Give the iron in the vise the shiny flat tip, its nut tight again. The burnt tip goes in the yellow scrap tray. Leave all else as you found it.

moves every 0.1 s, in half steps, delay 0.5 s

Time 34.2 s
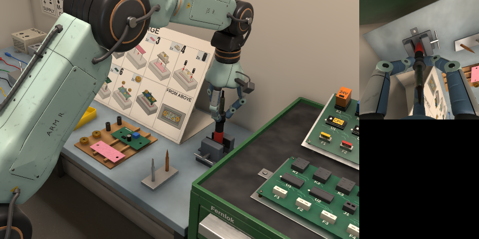C533 R526626452500600501401500489019t500483646i516509646m485509646e470544388

R498498502500502500500t500511495i487492493m514493493
R498498502500506500500t500504498i495497498m505497498
R498498500500510500500t500499500i501500500m499500500
R500498500500520500500t500497500i502501500m497501500
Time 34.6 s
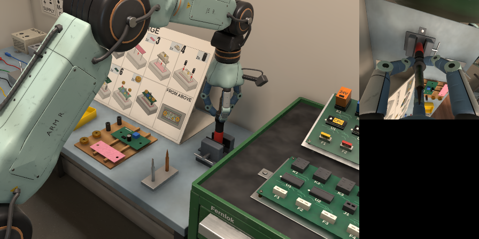C533 R526626452500600501417500444019t500483646i516509646m485509646e470544388

R500500500500554500500t500496500i504503500m496502500
R500500500500588500500
R500500500500604500500t500497500i502501500
R500500500500606500500t500498500i501501500m498501500
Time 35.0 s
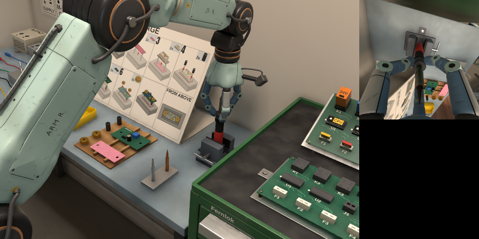C533 R526626452500600500416500446021t500482646i517509647m484509646e470544388

R500500500500606500500
R500500500500608500500t500499500m499501500
R500500500500608500500
R500500500500606500500
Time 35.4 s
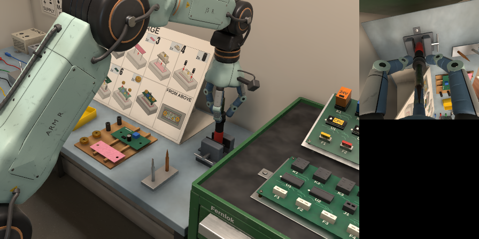C533 R526626452500600501400500492030t500478647i521511647m481511646e470544387

R500500500498606500500
R500500500498606500500
R500502500500606500500
R500500500500608498500
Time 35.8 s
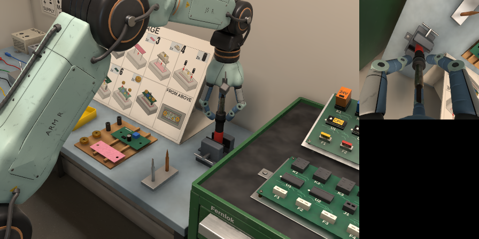C533 R526626452500600501426500567032t500476647i521512647m479512646e470544387

R500500500500608498500
R500500500500606500500
R500500500500606500500
R500500500500606500500
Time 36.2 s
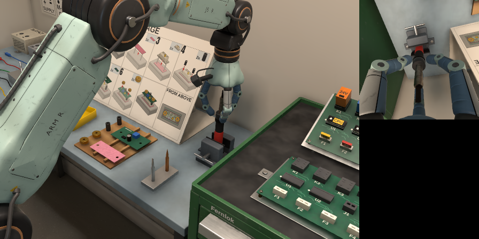C533 R526626452501600500497500600033t500476647i521512647m479512646e470544388

R500500500500606500500
R500500500500606500500
R500500500500606498500
R500500500500606498500
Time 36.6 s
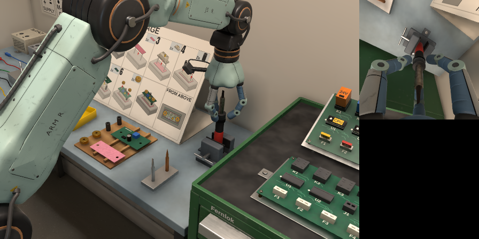C533 R526626452501600499571500570033t500476647i521512647m479512646e470544388

R500500500500608500500
R500500500500608500500
R500500500500606500500
R500500500500606500500
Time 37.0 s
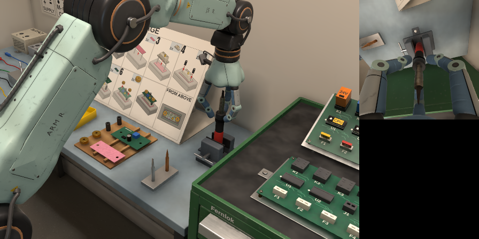C533 R526626452500600499600500497033t500476647i521512647m479512646e470544388

R500500500500606500500
R500500500498608500500
R500500500498608500500
R500500500500598498500
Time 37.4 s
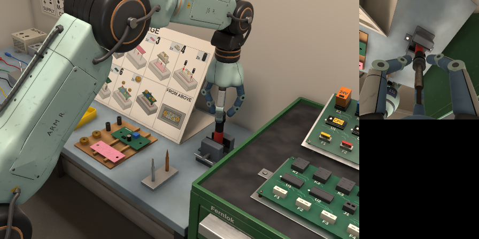C533 R526626452499600500567500425033t500476647i521512647m479512646e470544388

R500500500500562498500
hold
R500500500
R500500500500500500500
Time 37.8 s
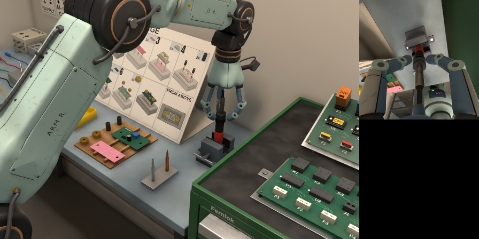C533 R526626452499600500492500400033t500476647i521512647m479512646e470545388

hold
Rt500505500i495498500m504498500
hold
R500500500500498500500t500505500i495497500m504498500
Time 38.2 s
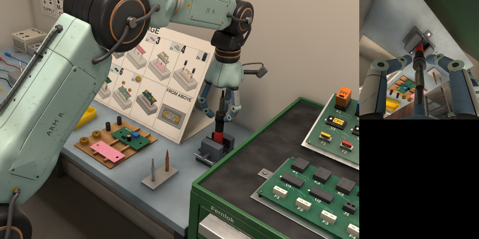C533 R526626452499600500456500410033t500476647i521512647m479512646e470544388

Rt500505500i495497500m504498500
R500500500500498500500t500505500i499499500m504498500
R500500500500496500500t500502499i496497498m503498499
R500500500500490500500t500508495i488493493m510494494
R500500500500454500500t500510494i485491491m514492492
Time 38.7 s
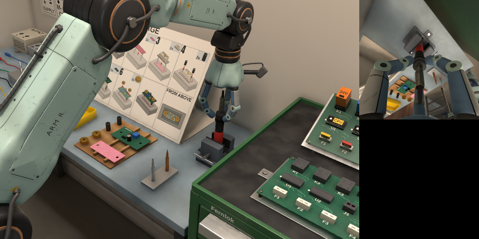C533 R526626452499600500456500410025t500480647i518510647m482510646e470544388

R500500500500414500500i486491492m513493493
R500498500500394500500i487491493
R500498500500392502500t500511495i485490492m515493492
R500498500500392502500t500512495i484489491m517492491
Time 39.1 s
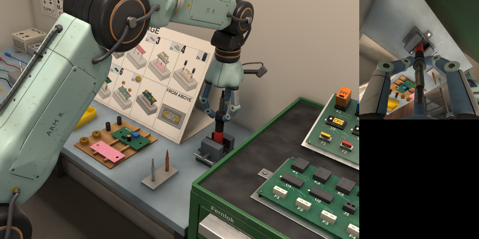C533 R526626452499600500458500409022t500482647i517510647m483509647e470544388

R500498500500392500500t500514493i482488489m519491489
R500498500502392500500
R500498500502392502500
R500498500500394500500
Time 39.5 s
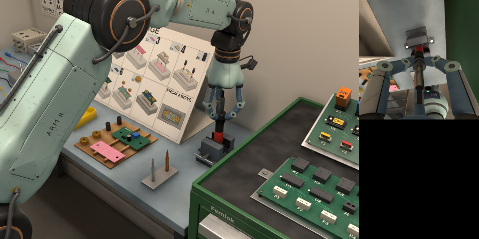C533 R526626452500600500521500402020t500483646i515510646m484509646e470544388

R500498502500394500500
R500498502500392500500
R500498500500392502500
R500498500500392502500i484487490
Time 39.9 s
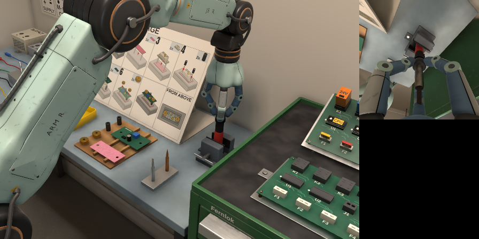C533 R526626452500600500586500449019t500483646i515510646m484509646e470544388

R500498502500392500500
R500498500500392500500
R500498500500394500500
R500498502500392502500
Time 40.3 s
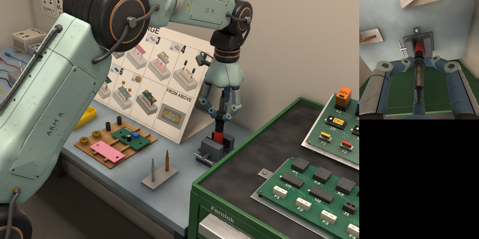C533 R526626452500600499596500527019t500483646i515510646m484509646e470544388

R498498502500392502500
R498498500500392500500
R498498500502392500500
R500498500500392500500
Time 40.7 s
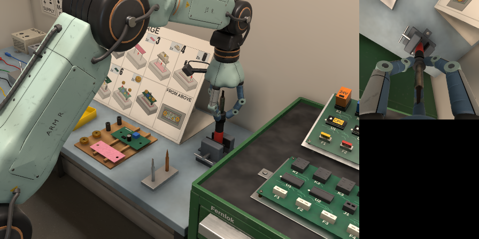C533 R526626452501600500546500589019t500483646i515509646m484509646e470544388

R500498500500392500500
R500498500500392500500
R500498500500392500500
R500498500500392500500
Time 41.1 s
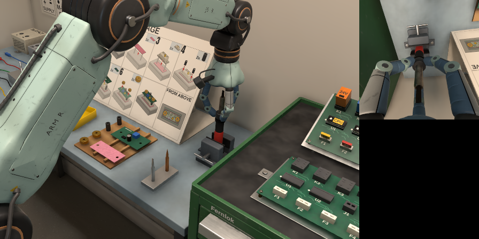C533 R526626452501600500467500594019t500483646i515509646m484509646e469544388

R500498500500392502500
R500498500500392502500
R500498500500398500500
R500498500500438500500
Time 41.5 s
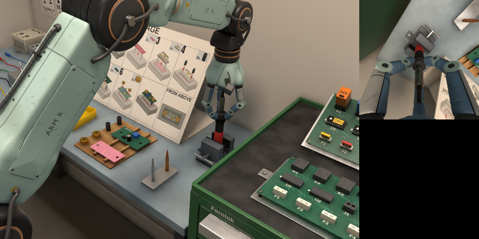C533 R526626452500600501408500540019t500483646i515509646m485509646e470544387

hold
hold
hold
Rt500507497i491494495m509495496
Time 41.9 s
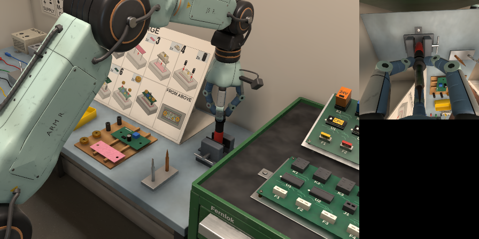C533 R526626452499600500408500460019t500483646i516509646m485509646e470544388

R500498500502504500500t500501500i499500500m501500500
R500498500500508500500t500498500i502501500m498501500
R500500500500518500500t500496500i503502500m497502500
R500500500500552500500t500496499i503502499m497502499
R500498500500586500500
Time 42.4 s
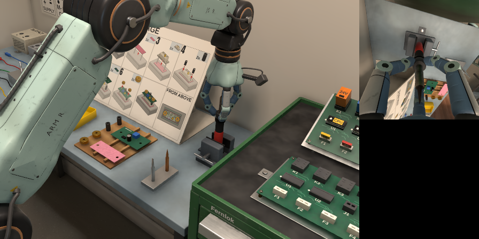C533 R526626452499600500417500445019t500483646i516509646m485509646e470544388

R500500500500600500500t500498500i502501500m498501500
R500500500500602500500t500498501
R500500500498602500500m499500501
R500498500498602500500
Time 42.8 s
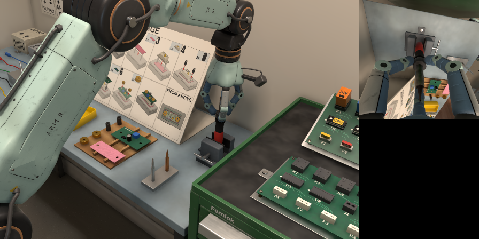C533 R526625452500600501410500456026t500479646i518511647m482511646e470544388

R500500500500602498500
R498500500500604498500m499500500
R498498500500604500500
R500498500500604500500
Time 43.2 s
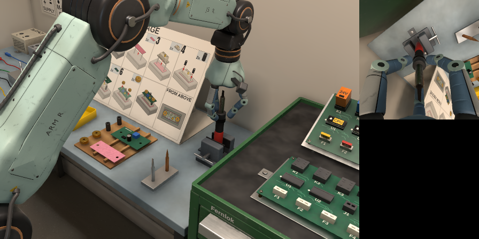C533 R526625452500600501404500530031t500476646i520512646m480512646e470544387

R502500500500602500500
R500500500500604500500
R500500500500602500500
R500500500500604500500
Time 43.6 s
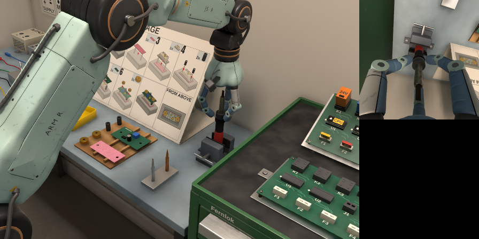C533 R526625452501600500453500588032t500476647i520512646m479512647e469543387

R500500500500604500500
R500500500500602500500
R500500500500602500500
R500500500498604500500
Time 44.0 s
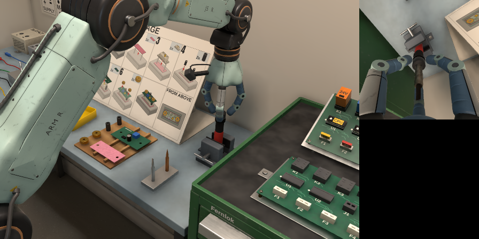C533 R526625452501600500529500596032t500476647i520512646m479512646e469544387

R500500500498604500500
R500500500500604498500
R500500500500602498500
R500498500500604500500
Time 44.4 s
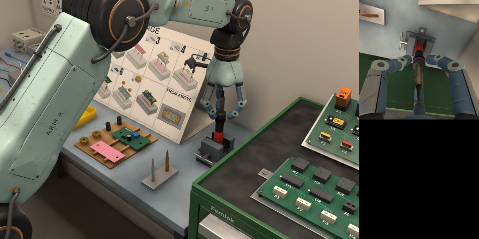C533 R526625452500600500588500547032t500476647i520512646m479512646e470544388

R500500500500604500500
R500500500500604498500
R500500500500602498500
R500500500500602500500
